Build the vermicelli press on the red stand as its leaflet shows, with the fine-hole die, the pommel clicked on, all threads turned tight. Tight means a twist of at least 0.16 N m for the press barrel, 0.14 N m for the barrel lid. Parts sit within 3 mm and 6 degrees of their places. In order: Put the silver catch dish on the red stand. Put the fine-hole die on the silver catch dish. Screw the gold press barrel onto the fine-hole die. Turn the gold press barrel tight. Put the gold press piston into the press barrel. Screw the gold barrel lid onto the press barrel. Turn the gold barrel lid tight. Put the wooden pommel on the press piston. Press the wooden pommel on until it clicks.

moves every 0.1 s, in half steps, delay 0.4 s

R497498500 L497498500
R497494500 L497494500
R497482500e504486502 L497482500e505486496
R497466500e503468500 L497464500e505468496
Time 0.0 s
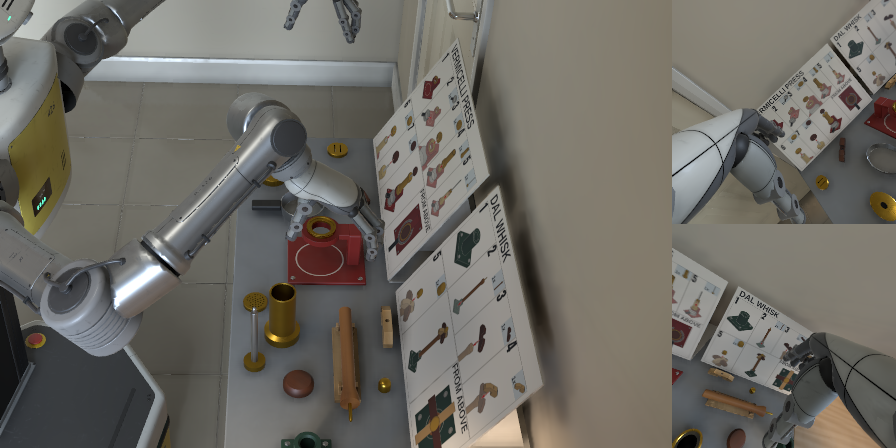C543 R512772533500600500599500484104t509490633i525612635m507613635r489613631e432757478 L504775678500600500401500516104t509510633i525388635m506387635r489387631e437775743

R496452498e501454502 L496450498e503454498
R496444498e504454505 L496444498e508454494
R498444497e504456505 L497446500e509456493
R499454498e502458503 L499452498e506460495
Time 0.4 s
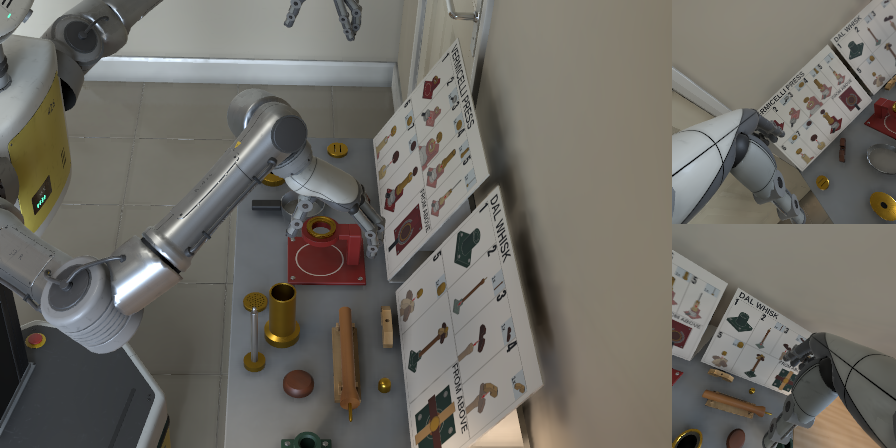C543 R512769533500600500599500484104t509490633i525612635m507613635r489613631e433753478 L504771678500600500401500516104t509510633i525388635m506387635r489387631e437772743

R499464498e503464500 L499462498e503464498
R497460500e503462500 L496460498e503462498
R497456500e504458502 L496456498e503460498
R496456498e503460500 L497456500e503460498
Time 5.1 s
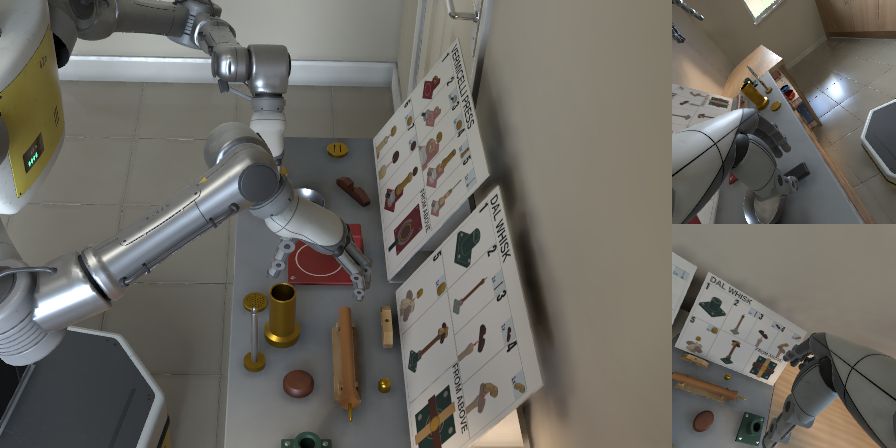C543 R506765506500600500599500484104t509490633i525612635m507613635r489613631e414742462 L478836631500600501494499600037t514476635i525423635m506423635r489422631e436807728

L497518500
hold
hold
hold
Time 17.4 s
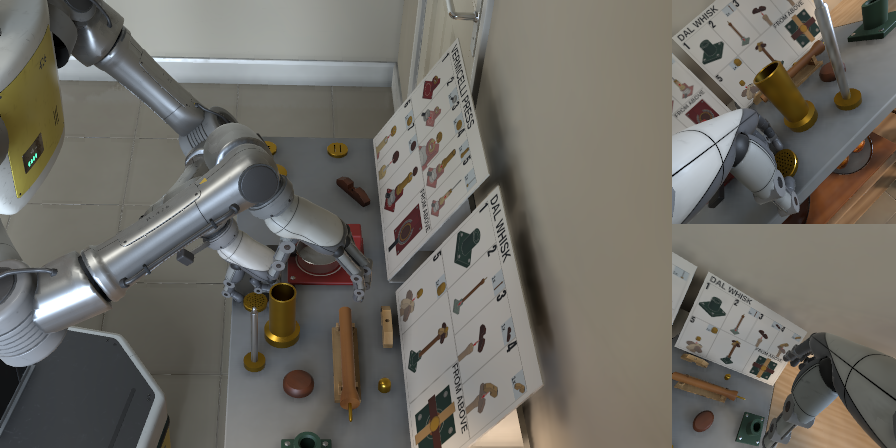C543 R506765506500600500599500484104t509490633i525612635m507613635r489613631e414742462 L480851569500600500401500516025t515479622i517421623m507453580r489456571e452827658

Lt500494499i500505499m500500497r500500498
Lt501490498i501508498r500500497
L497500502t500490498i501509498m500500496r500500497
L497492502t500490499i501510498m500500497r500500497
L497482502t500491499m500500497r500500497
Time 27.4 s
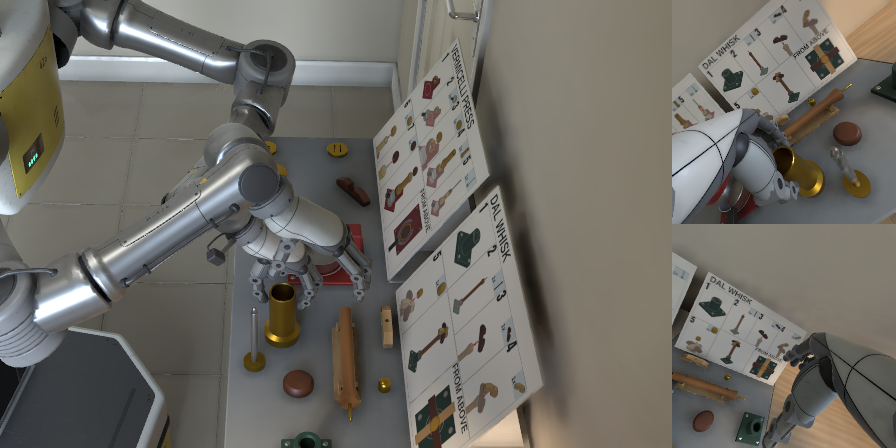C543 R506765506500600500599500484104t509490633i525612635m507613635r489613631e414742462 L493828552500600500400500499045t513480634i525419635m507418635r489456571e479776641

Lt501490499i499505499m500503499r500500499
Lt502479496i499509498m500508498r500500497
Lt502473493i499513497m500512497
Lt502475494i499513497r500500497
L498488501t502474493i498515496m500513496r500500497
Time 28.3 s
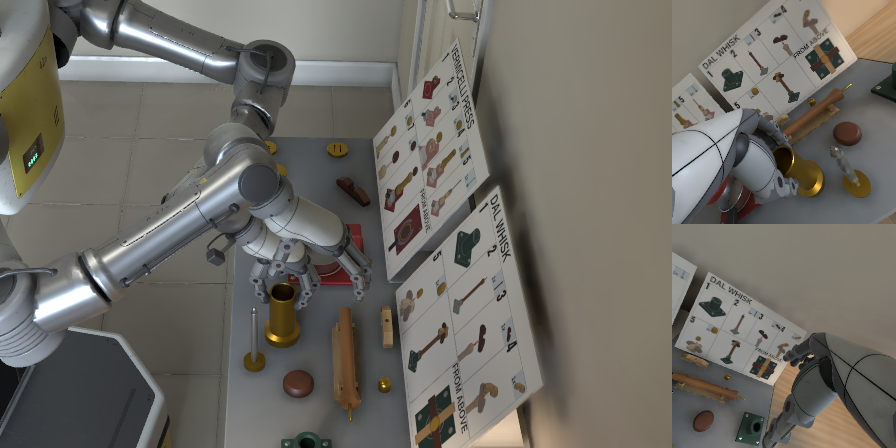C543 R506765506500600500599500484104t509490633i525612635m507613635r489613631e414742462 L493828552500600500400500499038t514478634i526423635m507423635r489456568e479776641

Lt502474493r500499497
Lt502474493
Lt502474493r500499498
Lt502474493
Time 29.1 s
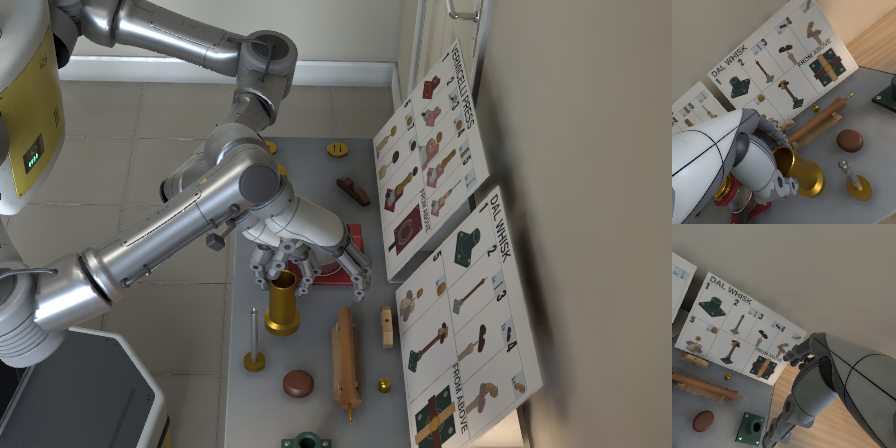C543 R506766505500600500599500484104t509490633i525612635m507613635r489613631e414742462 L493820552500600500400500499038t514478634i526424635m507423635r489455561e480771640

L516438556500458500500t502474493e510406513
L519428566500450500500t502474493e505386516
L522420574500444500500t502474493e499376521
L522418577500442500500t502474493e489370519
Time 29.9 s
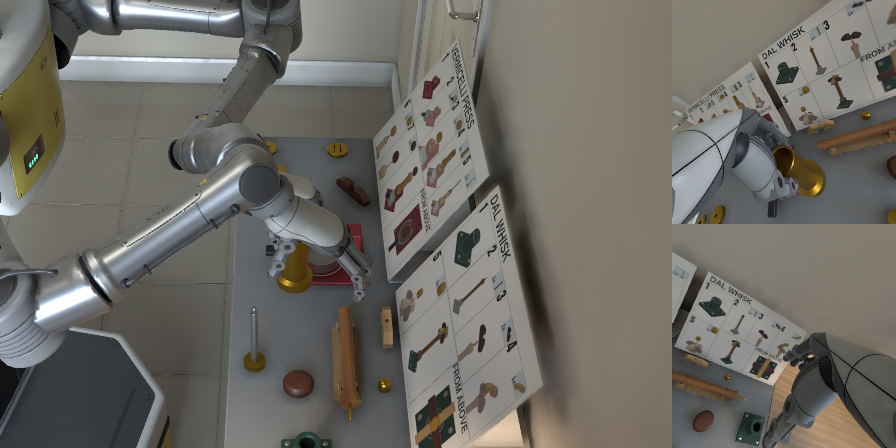C543 R506765506500600500599500484104t509490633i525612635m507613635r489613631e414742462 L499803569500600499411500454038t514478634i526424635m507423635r489453560e481739647

L525514577501448502500t501474493e484454505
L519528564501454502500t501474493i498514497e487468493
L512528544502466499500t501474493e492484486
L505518526502478499500t501474493e499498488
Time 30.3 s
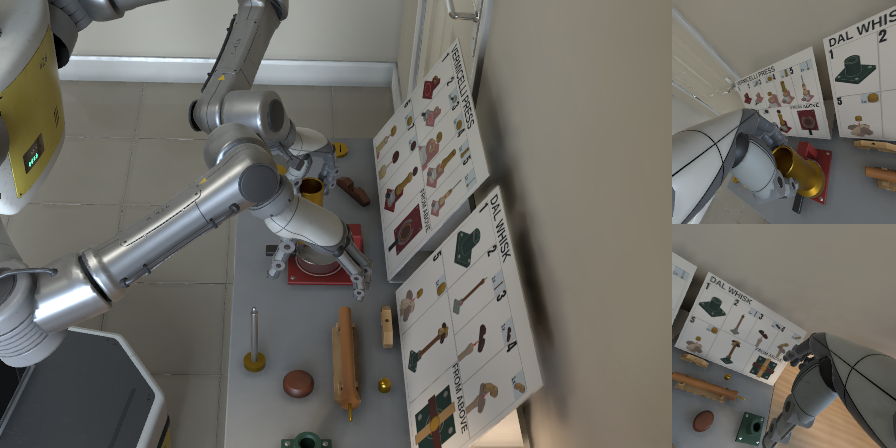C543 R506766506500600500599500484104t509490633i525612635m507613635r489613631e414742462 L504794586500600499438500421038t514478634i526424635m507423635r489453560e476719652

L501508514t501474493e502506493
L498502507500496500500t501474493
L498498504t501474493
Lt501474493
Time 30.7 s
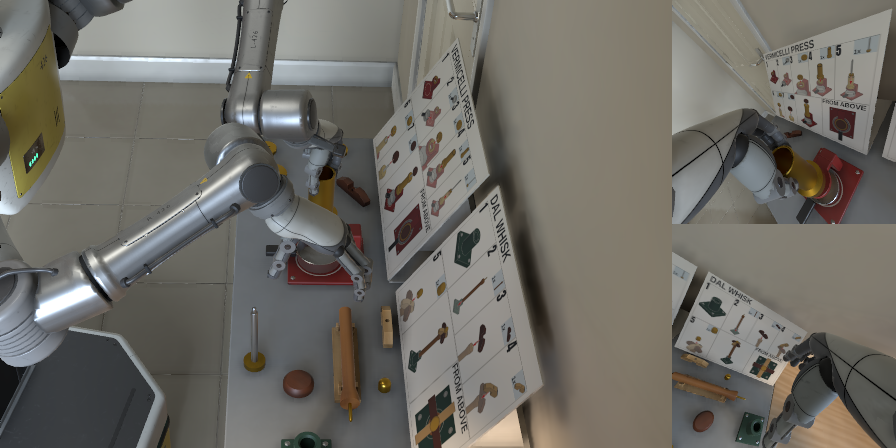C543 R507766506500600500599500484104t509490633i525612635m507613635r489613631e414742462 L508800597500600500464500407038t514478634i526424636m507423635r489453560e474715651

Lt501474493
L498498501t501474493
L498506501t501474493
L500510503t501474493
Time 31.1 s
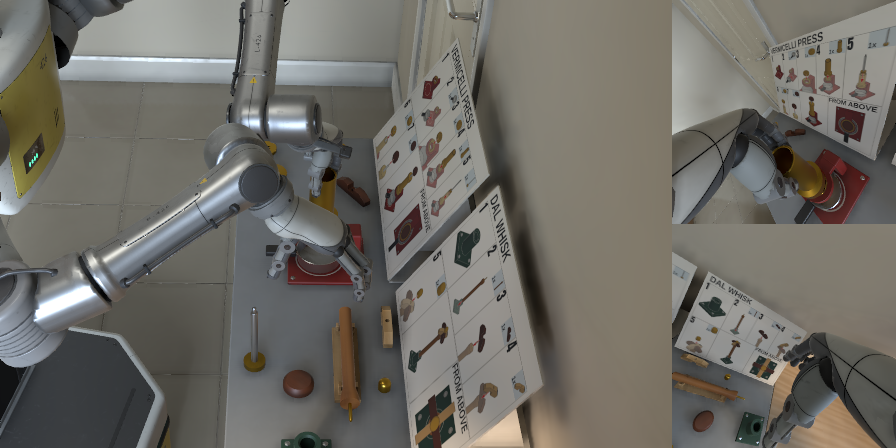C543 R506766506500600500599500484104t509490633i525612635m507613635r489613631e414742462 L508801598500600500467500406038t514478634i526424636m507423635r489453560e474715651

L500510503t501474493
L498508501t501474493
L497508502t501474493
L497504502t501474493
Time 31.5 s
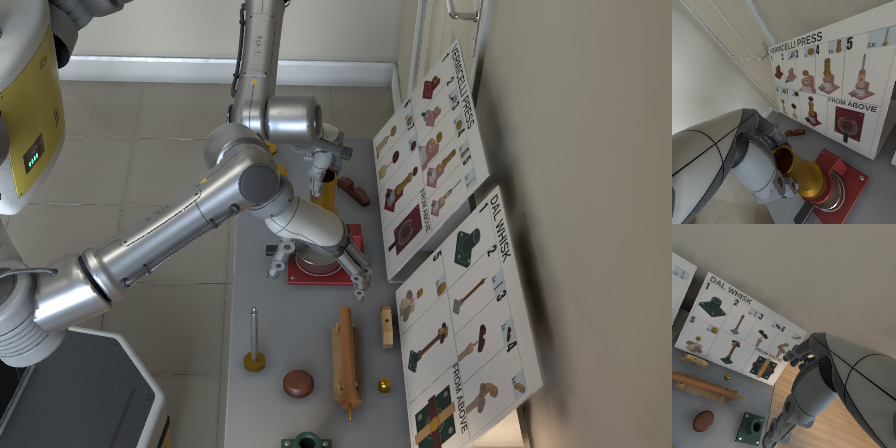C543 R506766505500600500599500484104t509490633i525612635m507613635r489613631e414742462 L509803598500600500467500406038t514478634i526424636m507423635r489453560e475716651

Lt501474493
Lt501474493
Lt501474493
Lt501474493
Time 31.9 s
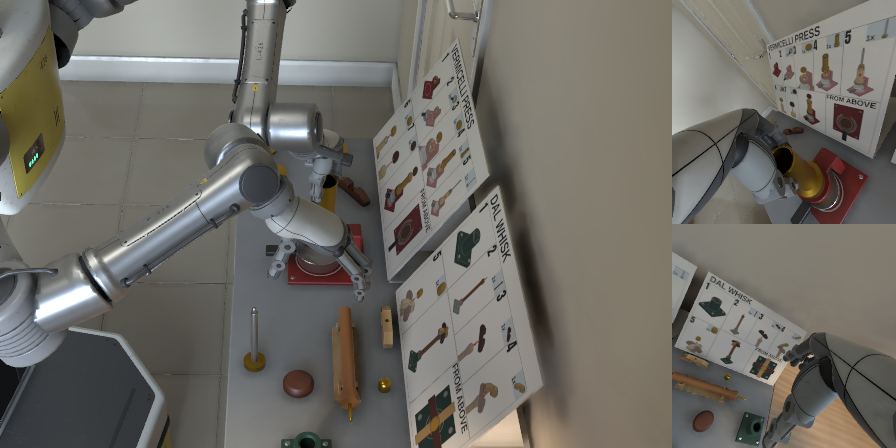C543 R506765506500600500599500484104t509490633i525612635m507613635r489613631e414742462 L509805598500600500467500406038t514478634i526424636m507423635r489453560e475717650

L498498501500514500500t501474493
L498498501500542500500t501474493
L500498503500570500500t501474493
L500498503497594500500t501474493e499490567
L500498503497608500500t501474493
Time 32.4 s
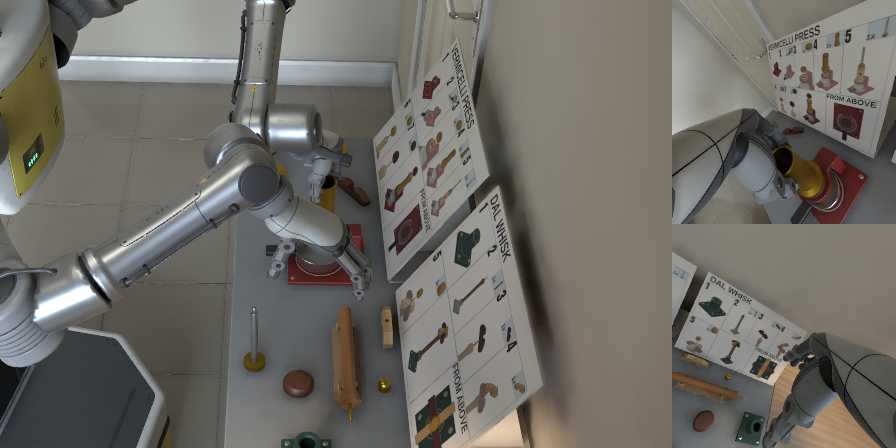C543 R506766506500600500599500484104t509490633i525612635m507613635r489613631e414742462 L509805598500600500466500406038t514478634i526424636m507423635r489453560e475717651

L498498501499612498500t501473493e495502598
L497498502500614500500t501473493
L497498502498612501500t501473493e487518610
L497498502498614501500t501474493
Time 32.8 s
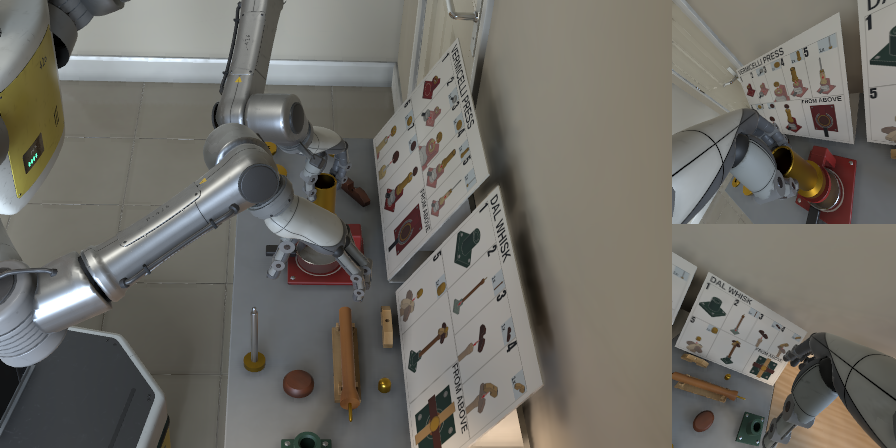C543 R506765506500600500599500484104t509490633i525612635m507613635r489613631e414742462 L509805598500600500421500438038t514478634i525424636m507423635r489453560e475715664

L497498502497614500500t501473493e478516591
L497498502497610502500t500474493
L495500504498606504500t500474493e479474524
L497500502497594502500t500474493e481442479
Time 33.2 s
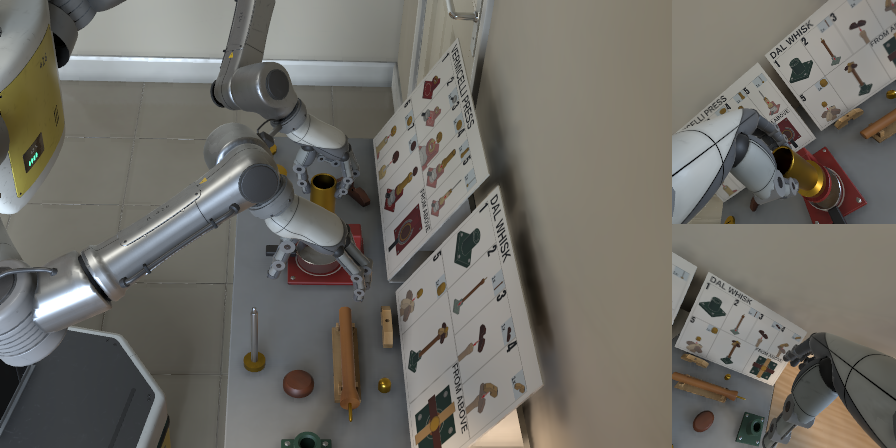C543 R506766506500600500599500484104t509490633i525612635m507613635r489613631e413742462 L509805598500600501401500516038t514478634i526424636m507423635r489453560e472718686

L497498502496564501500t500474494
L497498502497538500500t500474494
L502498503500526500500t500474494e494460447
L500498500502526499500t500474493e507500479
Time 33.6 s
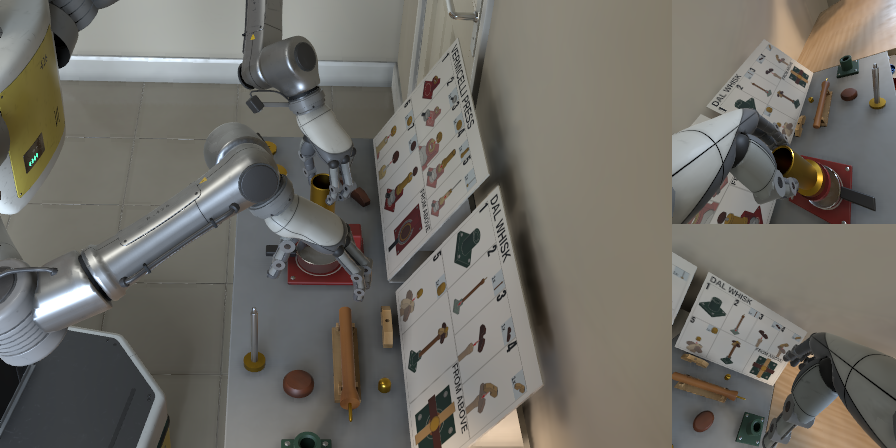C543 R506765506500600500599500484104t509490633i525612635m507613635r489613631e413742462 L508805598500600501449499586038t514478634i526424636m507423635r489453560e467712692

L496498501502528499500t500474493e520548522
L497498502500530500500t500473493
L498498504500528503500t500473493i499513497
L500498503501540502500t500473493
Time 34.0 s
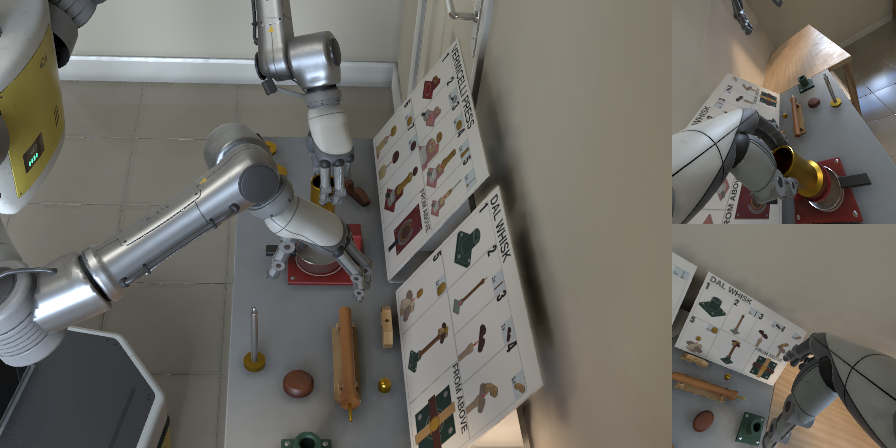C543 R506765505500600500599500484104t509490633i525612635m507613635r489613631e413742462 L509805598500600500469501595038t514478634i526424636m507424635r489453560e466704684

L498498501502568499500t500474493
L497498502500592500500t500473493
L498498504500606503500t500473493
L498498501500612503500t500473493e541576417
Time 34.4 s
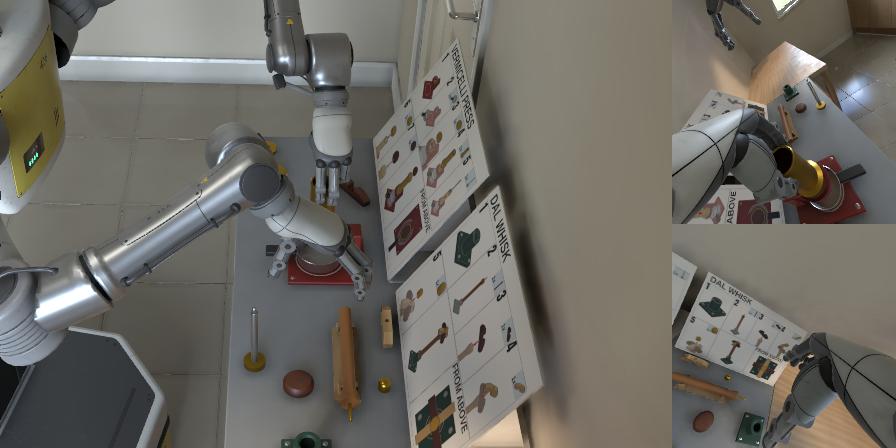C543 R506765506500600500599500484104t509490633i525612635m507613635r489613631e413742462 L508805598500600500495500600038t514478634i527424636m507424635r489453560e470719693

L498498501501612502500t500474493
L497498502503612500500t500474493e528536384
L497498502503614500500t500474493e519520378
L498498501503614500500t500474493e510510380
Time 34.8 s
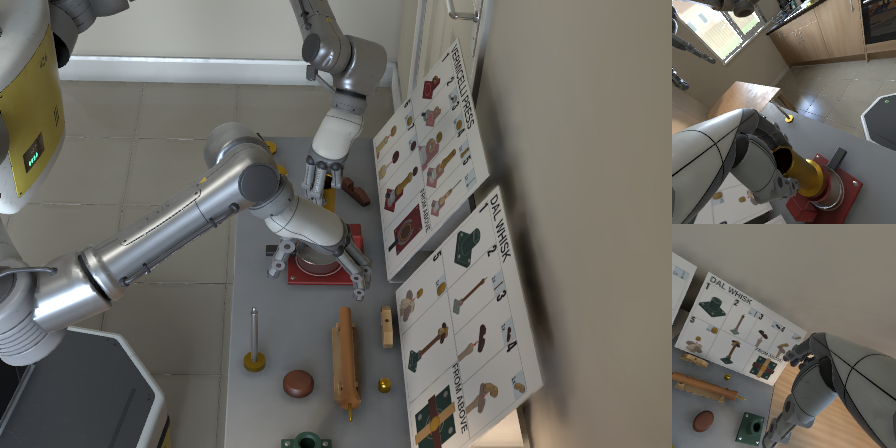C543 R507766506500600500599500484104t509490633i525612635m507613635r489613631e413742462 L508805598501600499555500584038t514478634i527424636m507423635r489453560e478739686

L498498501503614498500t500474493e503498391
L497498502503610498500t500474493e495472402
L498498501504594499500t500474493e487456419
L498496501504572499500t500474493
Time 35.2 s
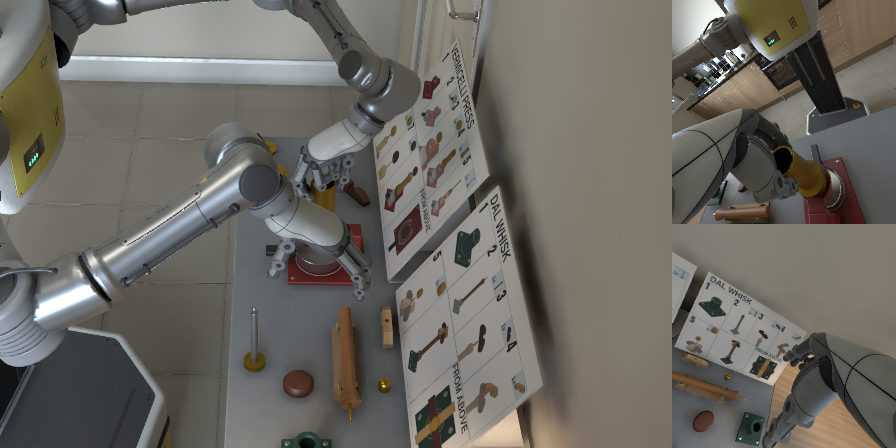C543 R506766506500600500599500484104t509490633i525612635m507613635r489613631e413742462 L508805598500600498598501517038t514478634i527424636m507424635r489453560e482743665

L498496501503540498500t500474493i497514496e495492471
Lt500474493
Lt500474493
Lt500474493
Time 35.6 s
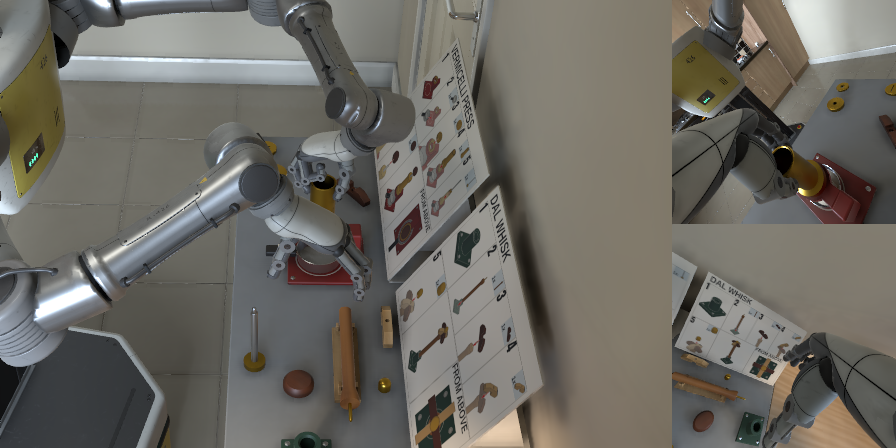C543 R506765506500600500599500484104t509490633i525612635m507613635r489613631e413742462 L508806598499600499585500447038t514478634i527424636m507423635r489453560e481737650

L498500501t500482496i499510498m500509497
Lt500495499i500503499m500503499
L497500502502498499500t500501500i500499500m500499500
hold
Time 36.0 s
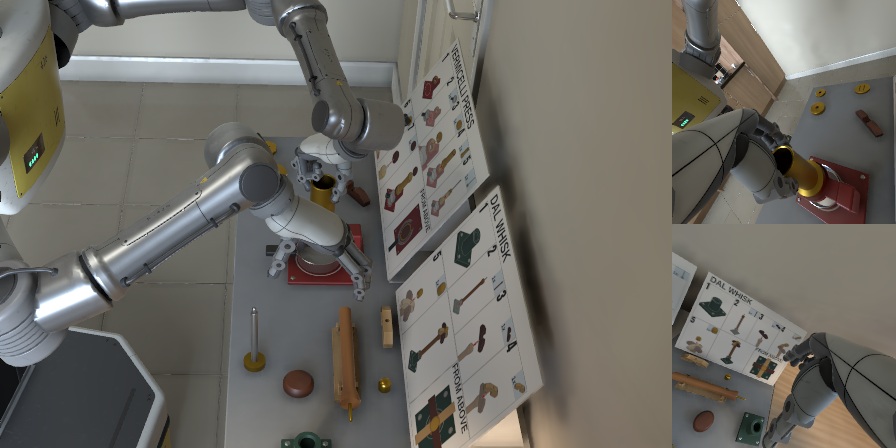C543 R506765506500600500599500484104t509490633i525612635m507613635r489613631e413742462 L508806598499600500578500438038t514478634i526424636m507423635r489453560e481736649

L498500501500492500500t500501500i499499500m500499500
L500498503499470498500m500499500
L498498504499444498500t500503500i500497500m500497500e503500513
L498498504500418500500t499505500i499493500m500494500r500502503
L500498503500404500500t499503500r500501505
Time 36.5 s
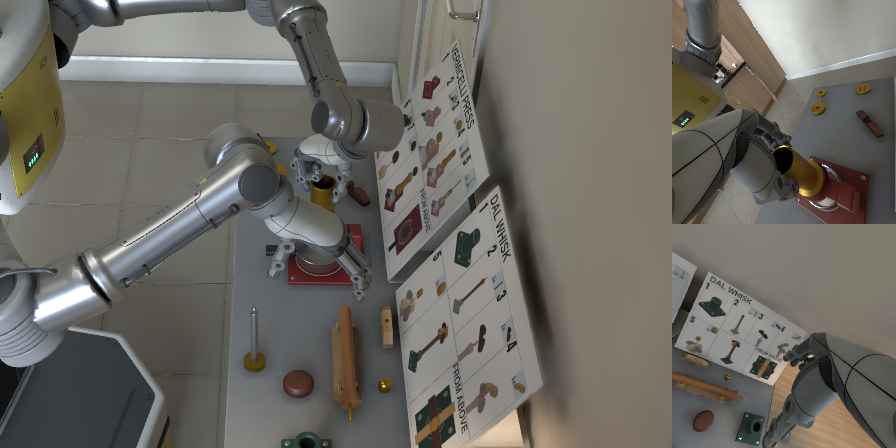C543 R506766505500600500599500484104t509490633i525612635m507613635r489613631e413742462 L508806598499600500580500440042t514480634i527422636m507422635r489453560e481736649

L499498506500410500500i499496500r500501506e500496556
L498496504498430501500r500501506
L497496502498460501500i500501500r500501505
Lr500502504
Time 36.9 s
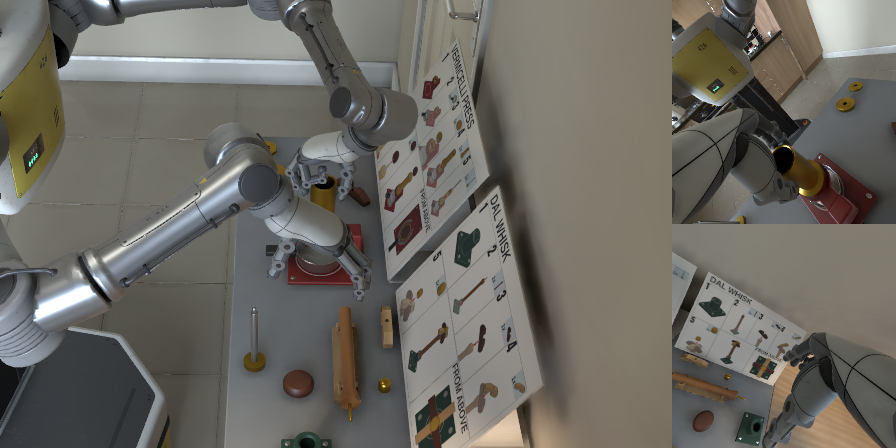C543 R506766505500600500599500484104t509490633i525612635m507613635r489613631e414742462 L508806598500600500599500489051t513484634i526415636m507416635r489455563e481736657

Lr500501503
hold
hold
Le504526505
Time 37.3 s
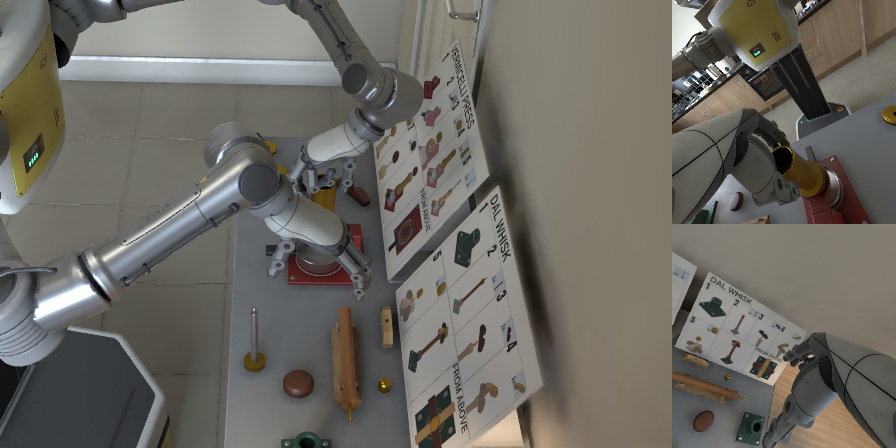C543 R506765506500600500599500484104t509490633i525612635m507613635r489613631e413742462 L508806598500600500598500522052t513484634i525415636m507415635r489456570e481734664

Le509550511
Le508564514
Le507566509
Le507566502
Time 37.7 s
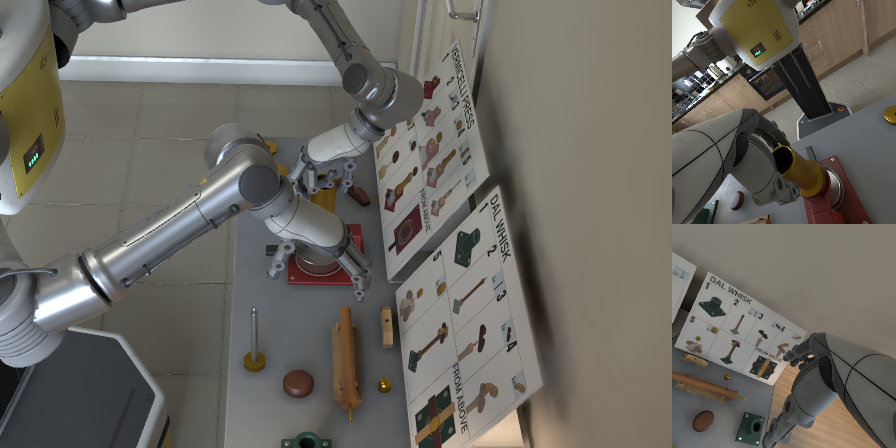C543 R506765505500600500599500484104t509490633i525612635m507613635r489613631e413742462 L508806598500600500598500522052t513484634i525415636m507415635r489456571e481736665

Le504564499
hold
hold
hold
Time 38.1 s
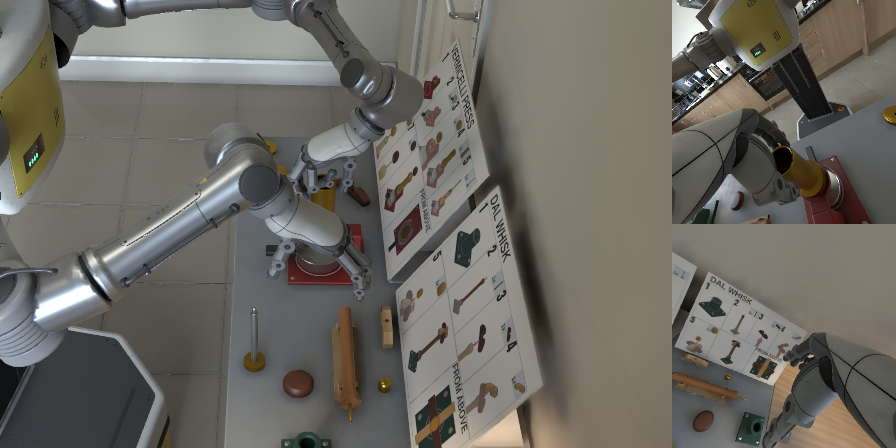C543 R506766506500600500599500484104t509490633i525612635m507613635r489613631e413742462 L508806598500600500598500522052t513484634i525415636m507415635r489456571e483748668

hold
L498498504499496498500
L498498504499474498500
L498498504500446500500
L497498502500418500500
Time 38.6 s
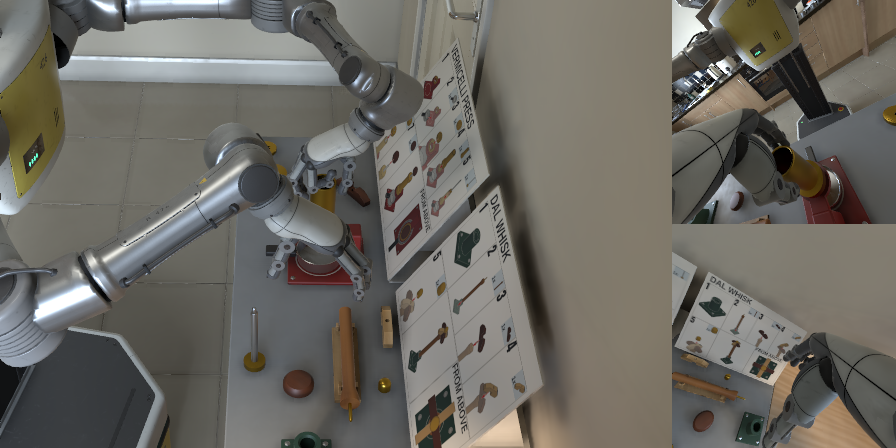C543 R506766505500600500599500484104t509490633i525612635m507613635r489613631e413742462 L508806598500600500598500522052t513484634i525415636m507415635r489456571e483753669

L497498502497400500500
L498498504497392500500e474484599
L498498504497390500500
L500498503497394500500
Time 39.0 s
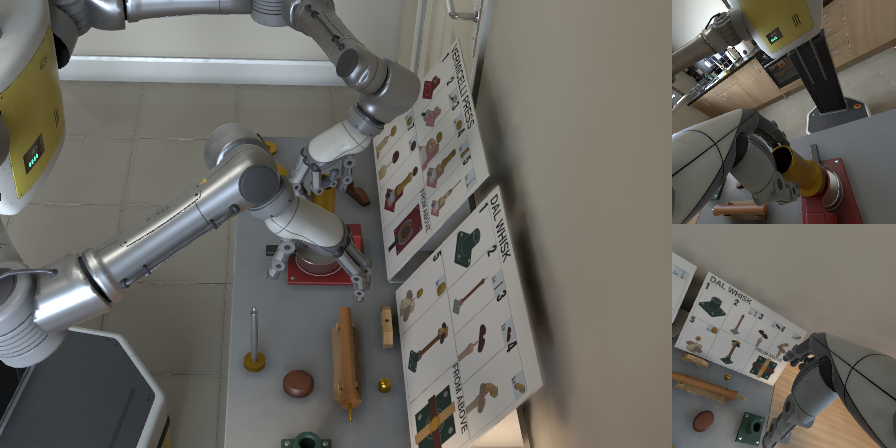C543 R506766506500600500599500484104t509490633i525612635m507613635r489613631e414742462 L508806598501600501584499555052t513484634i526415636m507415635r489456571e481753679

L498498501496396498500
L497498502496404498500
L494496502496410498500
L494498499497410500500e495518517
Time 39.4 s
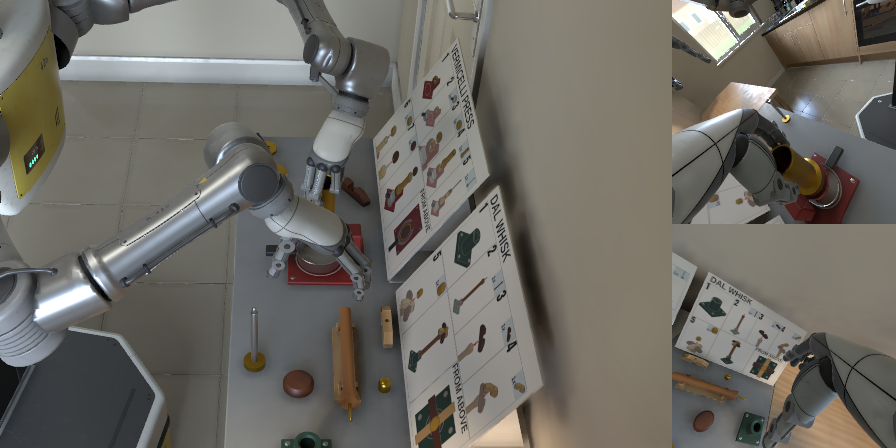C543 R506765506500600500599500484104t509490633i525612635m507613635r489613631e413742462 L509806598500600502512498599052t513484634i526415636m507415635r489456571e475747698

L497498500496404498500
L497500500498398497500
L497500500500392497500
L499498498500390497500e533514426
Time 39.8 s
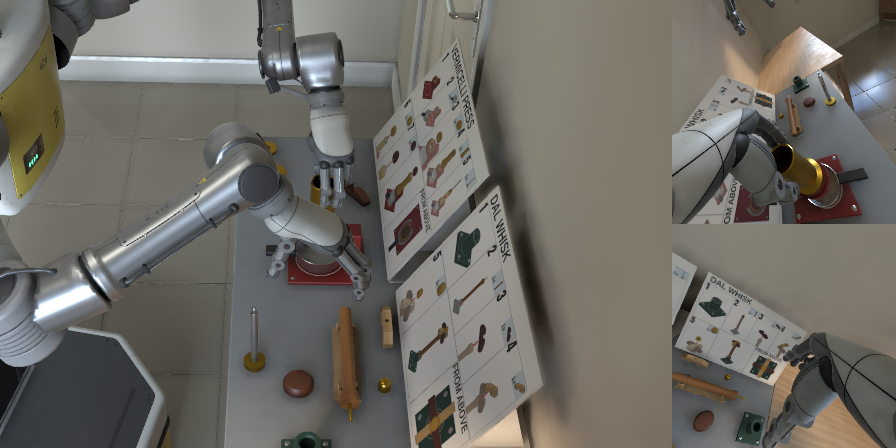C543 R506765506500600500599500484104t509490633i525612635m507613635r489613631e414742462 L508806598499600501454499589052t513484634i526415636m507415635r489456571e471744705

L499498498500390497500
L497498500502390499500
L497498500503390500500e528474387
L497496500503396500500e516426388
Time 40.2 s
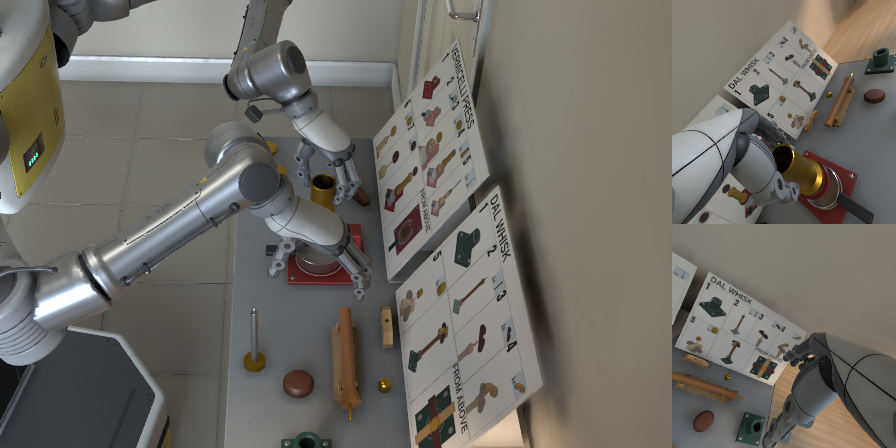C543 R506766506500600500599500484104t509490633i525612635m507613635r489613631e414742462 L509806598499600499403500523052t513484634i526415636m507415635r489456571e476750697

L497494502504412499500e505410399
L497494502504432499500e497424421
L498494504503464498500
L498496504502488499500
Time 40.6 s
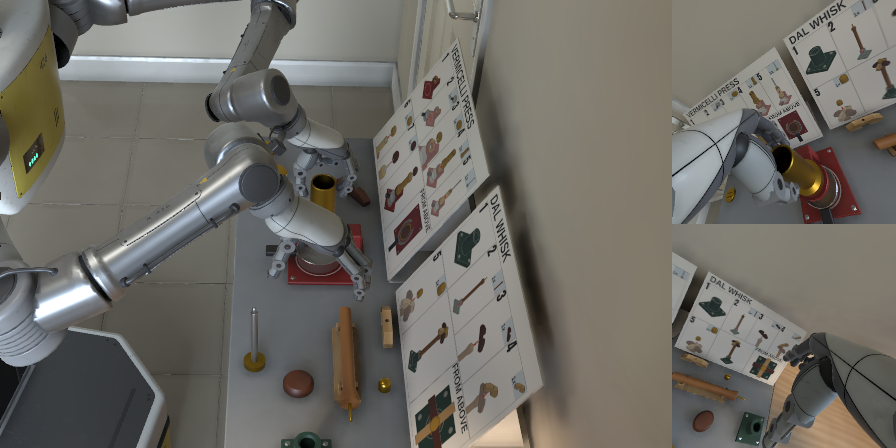C543 R507766506500600500599500484104t509490633i525612635m507613635r489613631e414742462 L509806598499600498410498456052t513484634i526415636m507415635r489456571e481744676

hold
L500498503
hold
Lt500499500i500501500m500501500
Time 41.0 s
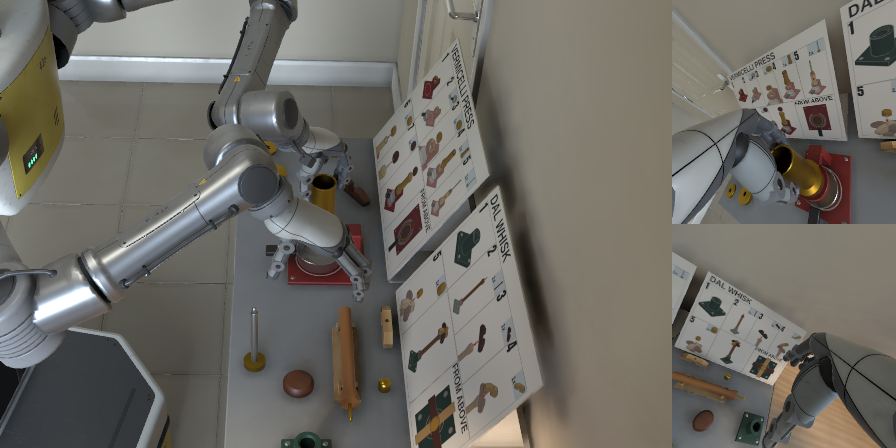C543 R506766505500600500599500484104t509490633i525612635m507613635r489613631e414742462 L508806598500600499428500431052t513484634i526415636m507415635r489456571e481734667

Lt501496500i500505500m500504500e499494493
L498500501500502500500t501495500i500506500m500505500e497482490
Lt501495500i500506500m500505500e495478491
L497498502500502500500t501496500i500506500m500505500
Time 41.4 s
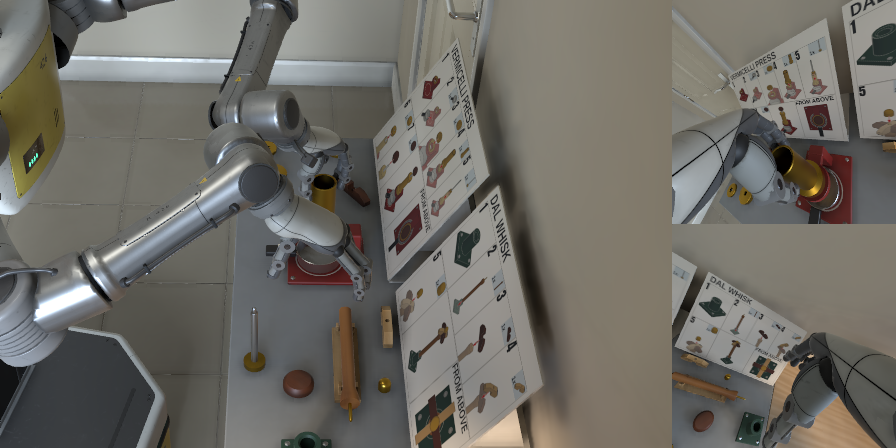C543 R506766505500600500599500484104t509490633i525612635m507613635r489613631e414742462 L508806598500600500428500431051t513483634i525416636m507416635r489456571e481734666

Lt501496500i500501500m500505500e498490497
L498498504500502500500t500494499i500504499m500503499r500500499
L498498501500518500500t501484497i499509498m499506498r500500497
L498498501500542500500t502475494i498514497m499510496
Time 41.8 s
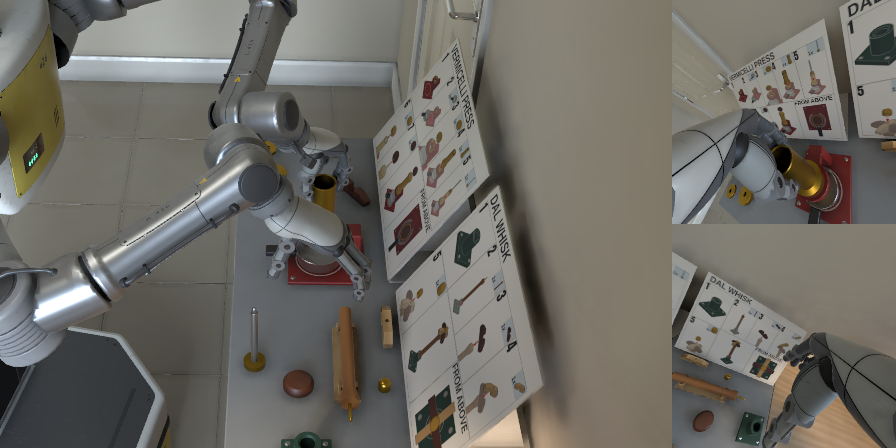C543 R506766505500600500599500484104t509490633i525612635m507613635r489613631e414742462 L508806598500600500427500431042t514479634i526421636m507420635r489456571e480730665

L497498502500570500500t502475493m499511496r500500497
L498498504500592500500t502474493i498515496m500513496r500500497
L498498504498604501500t502474493r500500497
L500498503497608500500t502475493r500500497
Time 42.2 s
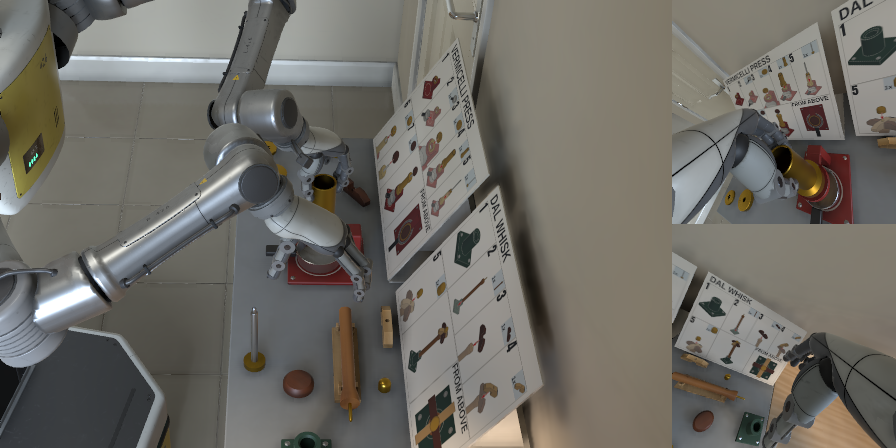C543 R506766505500600500599500484104t509490633i525612635m507613635r489613631e414742462 L509806598500600500418500443039t514477634i526422636m506422635r489456569e479729668

L500498503497608500500t502474493r500499497
L498498504497608500500t502474493i499514497r500499497e471506583
L498498504497606500500t502474493r500499497
L498498504498604501500t502474493r500499497
